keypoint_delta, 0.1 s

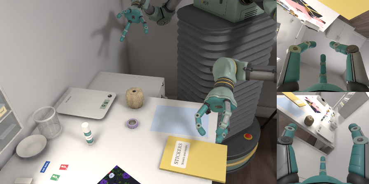R -89 486 1112, -24 27 -93, -97 -13 21, 142, tips 0 -82 147, 71 41 147, -71 41 147. L 166 552 493, -37 31 -88, 60 80 3, 43, tips 0 29 147, 25 -15 146, -26 -14 147. Camera 811, -6 61 79, 100 9 0

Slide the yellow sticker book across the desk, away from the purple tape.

R500500500 L523515497503483488485487507t500500500i500500500m500500499
